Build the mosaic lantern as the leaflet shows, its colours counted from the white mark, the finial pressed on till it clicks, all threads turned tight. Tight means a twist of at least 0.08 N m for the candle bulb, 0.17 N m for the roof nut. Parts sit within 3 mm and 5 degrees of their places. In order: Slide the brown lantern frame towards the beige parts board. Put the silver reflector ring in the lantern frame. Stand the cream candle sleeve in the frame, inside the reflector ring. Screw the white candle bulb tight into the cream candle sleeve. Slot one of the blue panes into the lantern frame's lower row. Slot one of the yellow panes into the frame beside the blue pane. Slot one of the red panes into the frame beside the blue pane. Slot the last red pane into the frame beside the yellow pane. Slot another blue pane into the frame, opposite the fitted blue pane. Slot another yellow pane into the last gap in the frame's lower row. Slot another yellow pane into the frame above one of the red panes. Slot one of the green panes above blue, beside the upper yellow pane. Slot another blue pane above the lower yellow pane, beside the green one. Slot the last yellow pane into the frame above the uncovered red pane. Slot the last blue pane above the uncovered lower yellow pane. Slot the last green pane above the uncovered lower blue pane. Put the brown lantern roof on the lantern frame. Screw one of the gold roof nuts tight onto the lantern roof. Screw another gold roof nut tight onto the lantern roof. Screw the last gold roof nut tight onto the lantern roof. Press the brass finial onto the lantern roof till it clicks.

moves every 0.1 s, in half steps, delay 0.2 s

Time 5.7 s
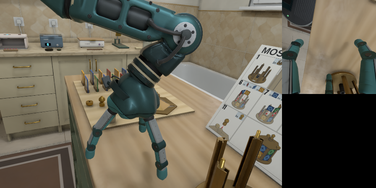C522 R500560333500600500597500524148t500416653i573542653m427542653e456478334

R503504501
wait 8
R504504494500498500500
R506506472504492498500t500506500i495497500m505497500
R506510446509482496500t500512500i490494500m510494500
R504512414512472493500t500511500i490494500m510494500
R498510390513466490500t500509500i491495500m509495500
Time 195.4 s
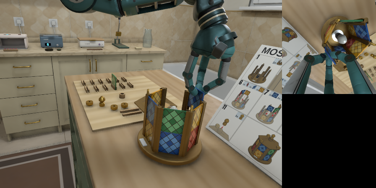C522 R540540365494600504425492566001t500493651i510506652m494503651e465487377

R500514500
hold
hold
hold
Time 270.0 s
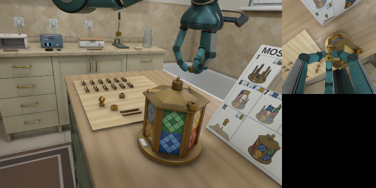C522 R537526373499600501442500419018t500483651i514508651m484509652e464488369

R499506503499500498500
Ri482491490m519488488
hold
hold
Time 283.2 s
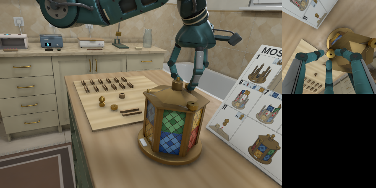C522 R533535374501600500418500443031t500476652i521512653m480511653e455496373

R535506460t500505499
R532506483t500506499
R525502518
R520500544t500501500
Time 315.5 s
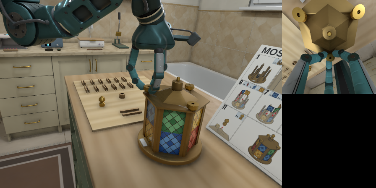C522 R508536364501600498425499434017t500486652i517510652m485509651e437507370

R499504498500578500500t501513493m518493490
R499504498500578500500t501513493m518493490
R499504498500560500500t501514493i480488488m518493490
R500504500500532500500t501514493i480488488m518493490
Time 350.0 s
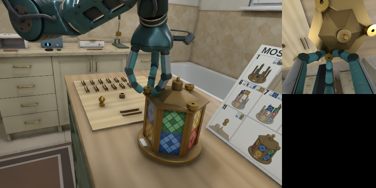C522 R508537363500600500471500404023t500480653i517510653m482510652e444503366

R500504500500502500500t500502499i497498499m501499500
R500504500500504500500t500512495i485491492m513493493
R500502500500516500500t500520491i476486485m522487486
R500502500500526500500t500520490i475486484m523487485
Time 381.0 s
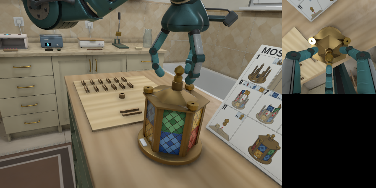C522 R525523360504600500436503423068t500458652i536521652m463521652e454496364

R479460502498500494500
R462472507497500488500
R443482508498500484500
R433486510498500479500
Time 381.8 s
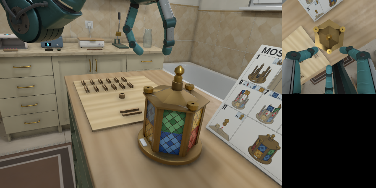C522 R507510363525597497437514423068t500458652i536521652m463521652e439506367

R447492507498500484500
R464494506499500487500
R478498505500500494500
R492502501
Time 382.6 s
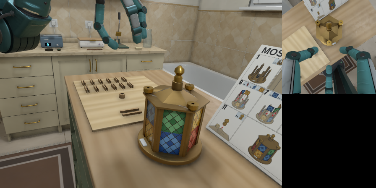C522 R495508365537593495440520423068t500458652i536521652m463521652e425511370

hold
hold
R500502500
hold
hold
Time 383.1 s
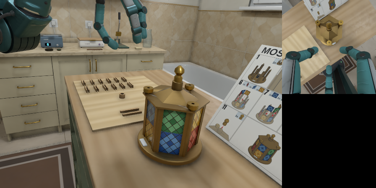C522 R495508365537593495440520423068t500458652i536521652m463521652e426511370

hold
hold
hold
hold
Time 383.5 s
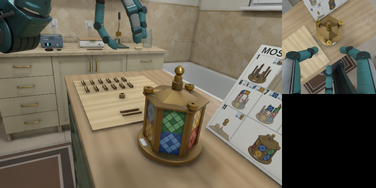C522 R495508365537593495440520423068t500458652i536521652m463521652e426511370

hold
hold
hold
hold
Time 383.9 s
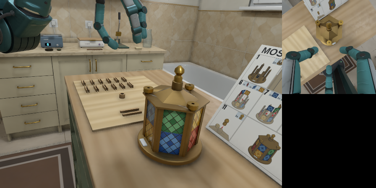C522 R495508365537593495440520423068t500458652i536521652m463521652e426511370

done
